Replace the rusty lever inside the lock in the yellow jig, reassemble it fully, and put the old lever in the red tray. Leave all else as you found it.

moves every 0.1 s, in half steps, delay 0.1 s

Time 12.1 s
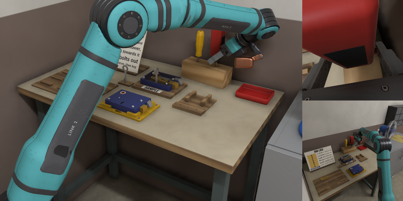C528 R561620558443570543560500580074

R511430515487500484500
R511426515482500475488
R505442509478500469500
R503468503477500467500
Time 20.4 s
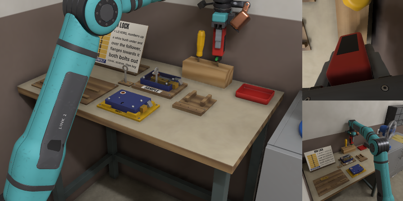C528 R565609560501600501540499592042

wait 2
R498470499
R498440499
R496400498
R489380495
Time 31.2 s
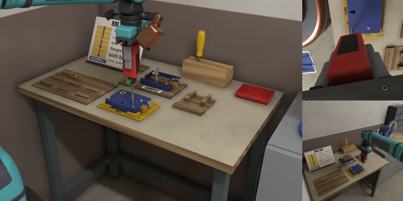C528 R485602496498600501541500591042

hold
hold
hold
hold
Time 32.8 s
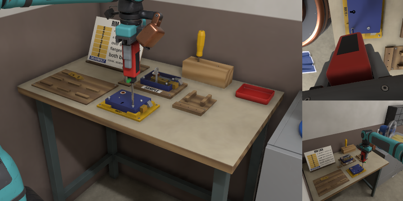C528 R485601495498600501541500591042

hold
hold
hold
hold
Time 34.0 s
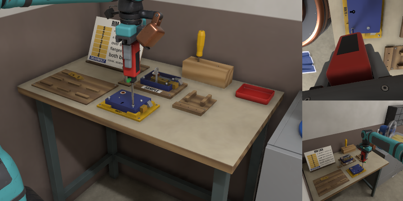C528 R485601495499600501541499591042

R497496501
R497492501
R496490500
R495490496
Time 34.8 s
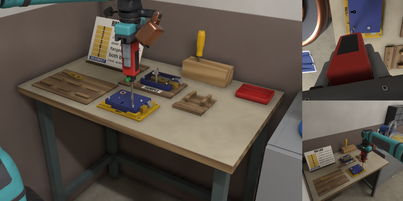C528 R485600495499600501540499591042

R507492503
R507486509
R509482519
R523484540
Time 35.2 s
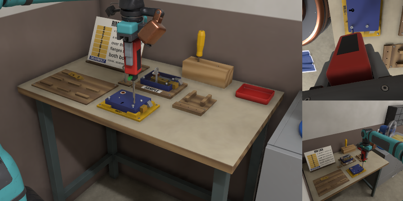C528 R487598497499600501540499591042

R534494559
R534508555
R519518532
R505514509
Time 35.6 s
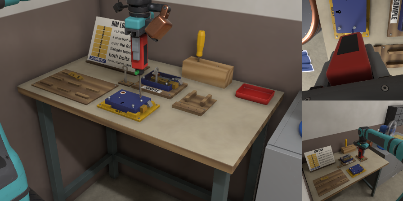C528 R492599505499600501540500591042

hold
hold
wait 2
R498500499
R498504499
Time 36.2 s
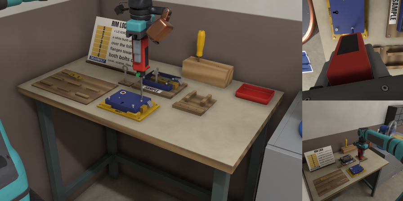C528 R492601505499600501540500591042

R498508499
R499510497
R499510497
hold
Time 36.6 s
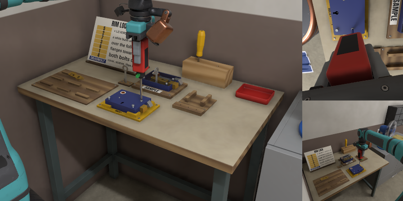C528 R492602505499600501540500591042

hold
R500508500
hold
R501506498
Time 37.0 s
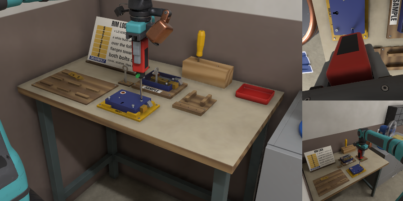C528 R492602505499600501541500591042

hold
hold
hold
hold
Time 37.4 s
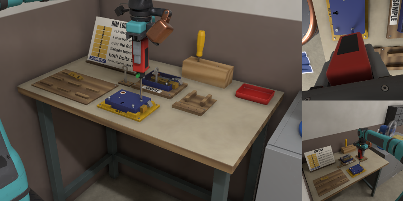C528 R492601505498600501541500591042

hold
hold
R498506499
hold
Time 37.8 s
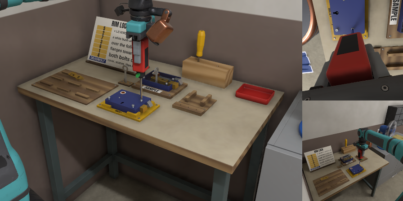C528 R492601505498600501541500591042

hold
hold
hold
hold
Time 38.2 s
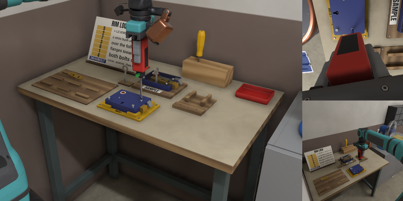C528 R492601505499600501541500591042

hold
R501506498
hold
hold
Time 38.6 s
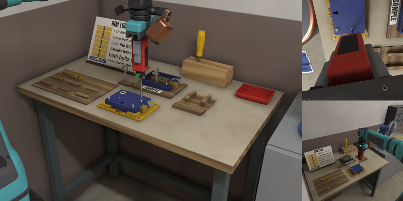C528 R492601505499600501541500591042

hold
hold
hold
hold
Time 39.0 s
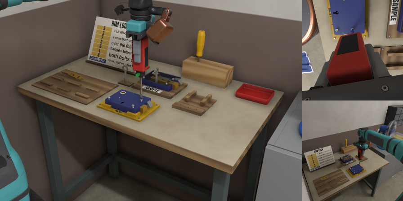C528 R492601505498600501541500591042

R499506497
hold
hold
hold
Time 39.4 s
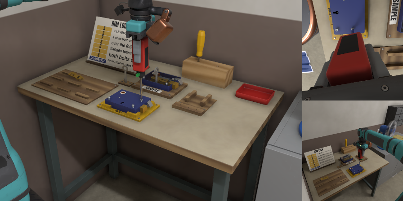C528 R492601505499600501541499591042

hold
R500506500
hold
hold
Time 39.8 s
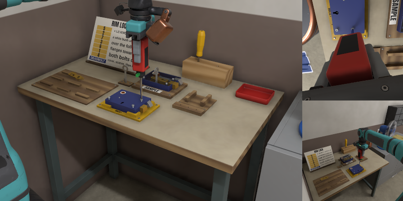C528 R492601505499600501541499591042

hold
R498500499
R498496499
R497492501
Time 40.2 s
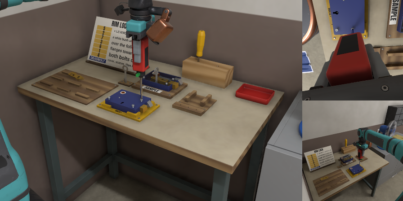C528 R492601506499600501541500591042

R496490500
R494490498
R494490493
R499492491
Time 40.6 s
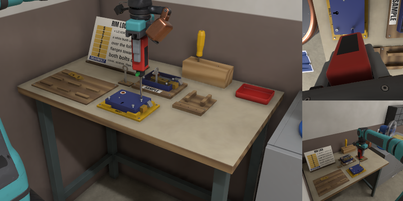C528 R492600506499600500540500591042

R504492491
R508492497
R508486501
R507470505
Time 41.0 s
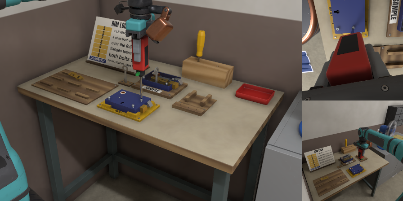C528 R493599505499600501540499591042

R511454509
R538444529500504500500
R573446554500506500500
R602462577500510500500
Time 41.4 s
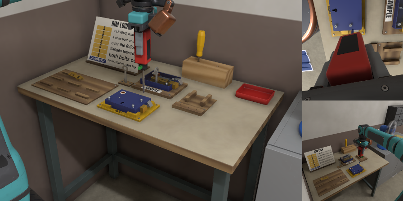C528 R496592508499600501541499591042

R618478587500510500500
R621486589500512500500
R623488590500512500500
R622490592500512500500
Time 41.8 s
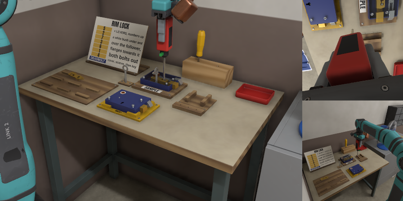C528 R517588523499600500547500588042

R622490592501510498500
R620490591503510499500
R620488591503510499500
R620488591503512499500
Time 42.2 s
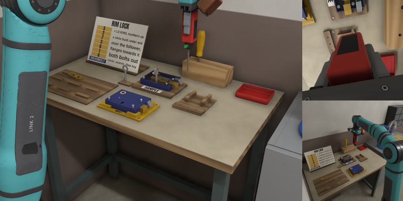C528 R539587540499600501553500585042

R619490590501512498500
R611498583501510498500
R595506569500508500500
R562514545500506500500
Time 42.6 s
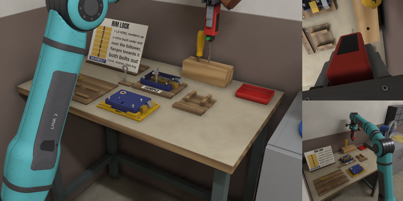C528 R560587555499600501558500581042

R528514520
R503508503
hold
hold
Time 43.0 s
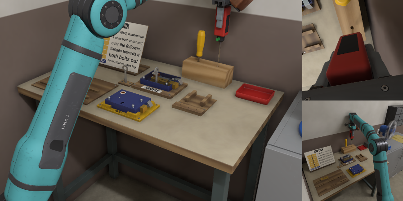C528 R566590559499600501560500580042

hold
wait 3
R496494498
R494494500
hold
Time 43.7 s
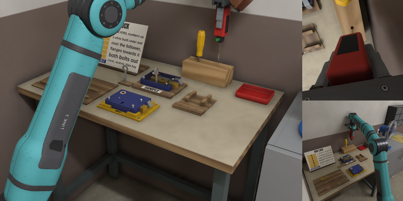C528 R566590559499600501560500580042

hold
hold
hold
R499506497
R499520497500498500500
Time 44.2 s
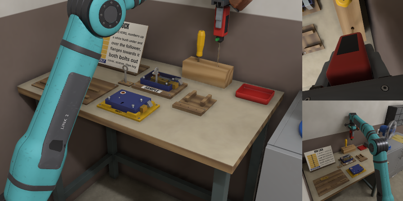C528 R565590560499600501560500580042

R499538497
R496552498
R496566498
R496574498
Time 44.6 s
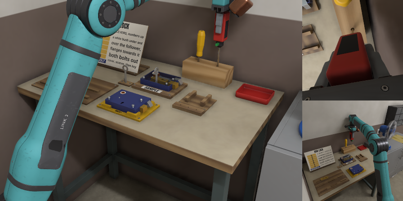C528 R565597559499600501559500581042

R498562499
R498540499
R498514499
R496502498
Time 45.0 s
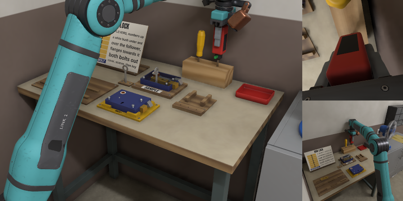C528 R565608559499600501559500581042

hold
hold
hold
R498496499500500500520
hold
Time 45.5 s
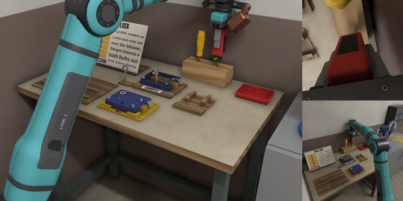C528 R565609559499600501559500581042

hold
hold
R498476499
R496440498
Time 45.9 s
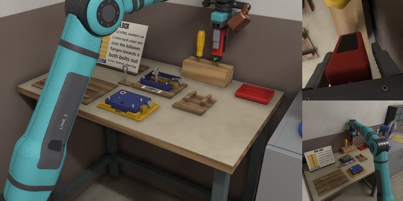C528 R565609559499600501559500581062

R493396497
R482368497
R452386491500500500540
R405438484500500500540
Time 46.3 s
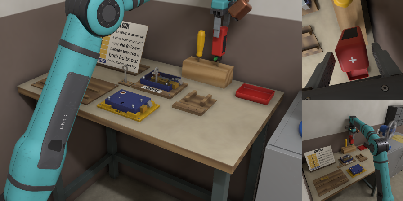C528 R564591559499600501559500580062

R368496469500498500534
R352530456
R359548442
R369558431500498500500
